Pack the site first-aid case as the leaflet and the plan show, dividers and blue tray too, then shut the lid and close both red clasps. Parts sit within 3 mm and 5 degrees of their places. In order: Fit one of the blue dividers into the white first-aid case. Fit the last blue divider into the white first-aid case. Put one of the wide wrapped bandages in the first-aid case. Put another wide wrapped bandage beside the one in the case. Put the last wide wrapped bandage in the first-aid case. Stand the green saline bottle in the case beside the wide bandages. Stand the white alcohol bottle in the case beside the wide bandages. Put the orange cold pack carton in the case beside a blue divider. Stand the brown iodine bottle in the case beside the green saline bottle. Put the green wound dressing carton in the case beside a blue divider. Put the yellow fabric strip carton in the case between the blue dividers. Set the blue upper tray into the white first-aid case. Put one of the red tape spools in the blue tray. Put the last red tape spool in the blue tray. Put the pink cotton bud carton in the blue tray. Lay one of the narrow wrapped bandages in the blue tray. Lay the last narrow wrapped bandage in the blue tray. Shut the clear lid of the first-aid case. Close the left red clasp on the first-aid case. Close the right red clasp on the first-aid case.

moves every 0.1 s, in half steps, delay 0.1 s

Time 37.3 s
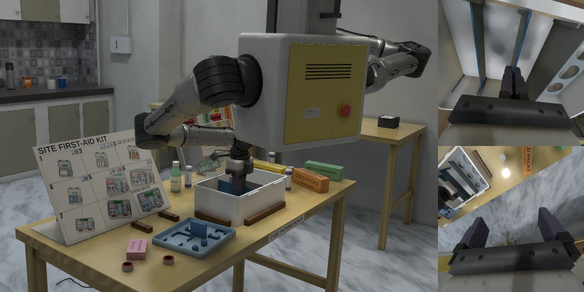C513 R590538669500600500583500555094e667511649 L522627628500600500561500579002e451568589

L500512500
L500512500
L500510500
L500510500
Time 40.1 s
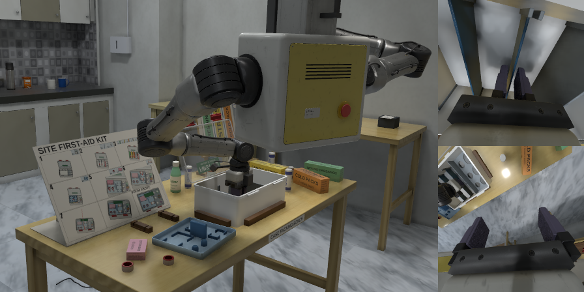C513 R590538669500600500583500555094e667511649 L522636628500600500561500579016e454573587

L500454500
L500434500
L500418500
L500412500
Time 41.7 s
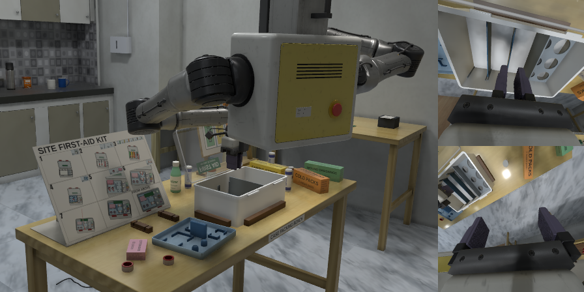C513 R584538673500600500583500555094e663511652 L515608633500600500561500579016e444559595

hold
hold
hold
hold
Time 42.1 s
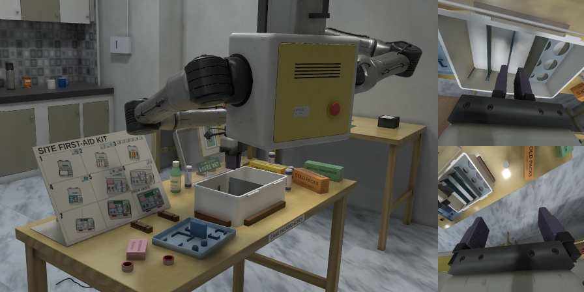C513 R584538673500600500583500555094e661511653 L516608633500600500561500579016e443559596

hold
L502500499
hold
hold
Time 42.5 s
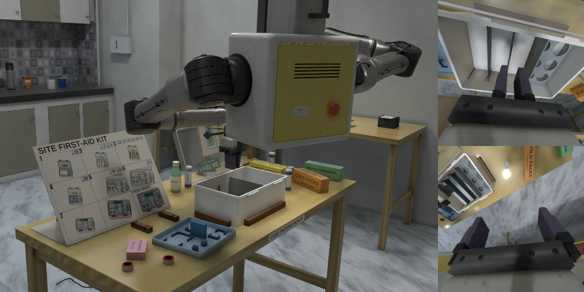C513 R584538673500600500583500555094e661511653 L516608633500600500561500579016e443559596

hold
L497492505502504500500
L491480510504508501500
L484462523506516499500
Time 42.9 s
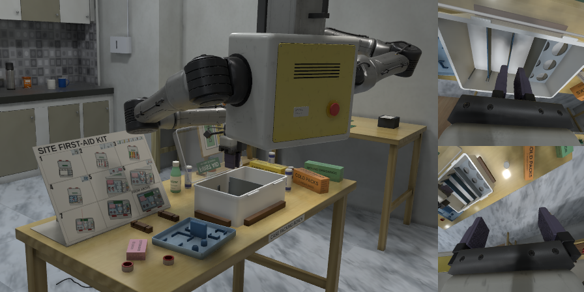C513 R584538673500600500583500555094e661511653 L515607634500600501562500578016e442559596

L478446532508524500500
L471430540510530500500
L469422544510534500500
L468418548512536501500
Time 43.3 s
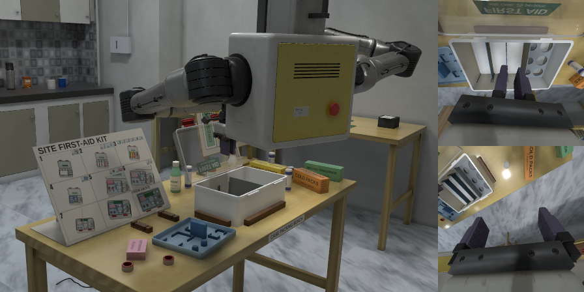C513 R584538673500600500583500555094e661511653 L510595640500600507575495566016e439551597

L468418548512536501500
L466420547514536501500e476440496
L464424547514536501532
L459436550512536501500
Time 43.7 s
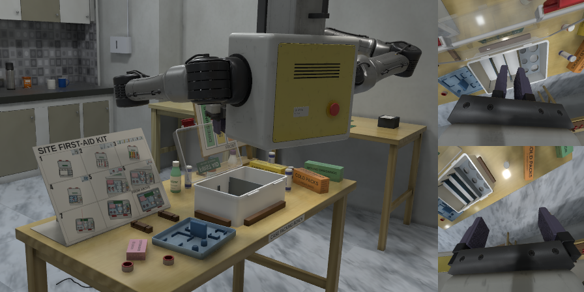C513 R584538673500600500583500555094e661511653 L503578650503599516590491543016e435539597

L456450553513536499500
L449468555513536499500
L443478556514536501500
L439486557514536501500
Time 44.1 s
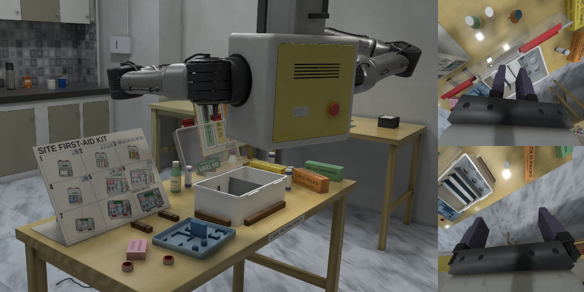C513 R584538673500600500583500555094e661511653 L494569661508597523598488518027e431533595

L440488557514536501500
L445498554512536501500
L450510552514536501500e494506492
L456530545514536501500
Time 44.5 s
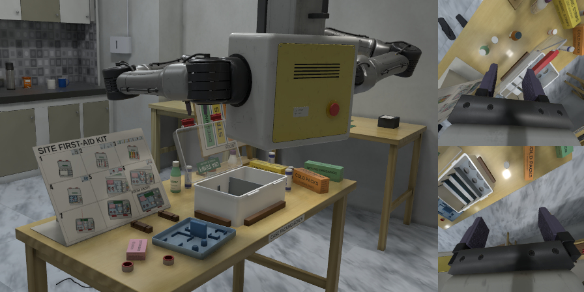C513 R584538673500600500583500555094e661511653 L482567673514595529599488491048e429533593

L462546538512536501500
L472564530512536501500
L480576524512536501500
L486590515512536501500
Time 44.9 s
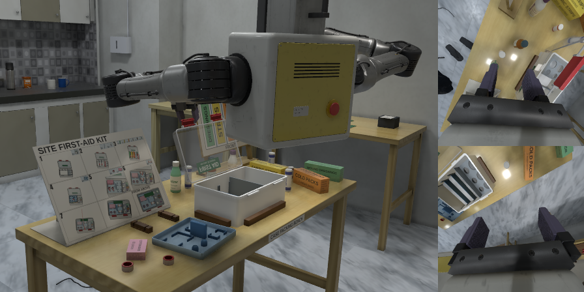C513 R584538673500600500583500555094e661511653 L474577680522592533593490464048e428538592

L492598508514536501500
L497606505514538501500e511558490
L499606504512536501500e518558494
L501598502512532501500e520554495
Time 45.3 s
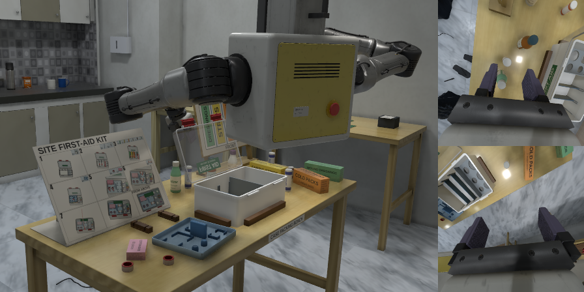C513 R584538673500600500583500555094e661511653 L473598682530589534580495440048e430550590

L502584500510528500500e520546495
L500560500508520500500e515532498
L500538502506512499500
L498518501502506500500
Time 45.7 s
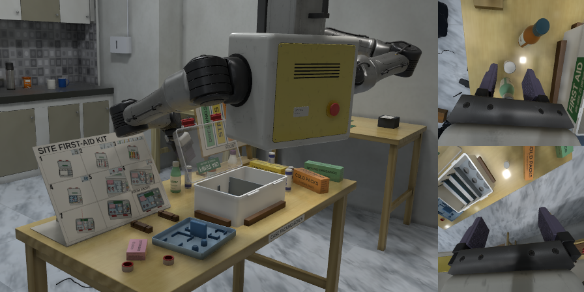C513 R584538673500600500583500555094e661511653 L473614682537587534568499427048e434560589

hold
hold
hold
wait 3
L504506501500500500494
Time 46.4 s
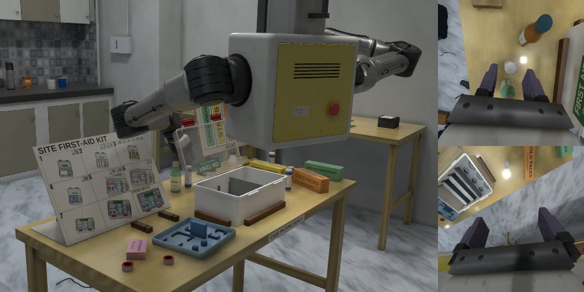C513 R584538673500600500583500555094e661511653 L473615683537587533567500426048e435561589

L509516504
L514528510
L516534512
L516532512
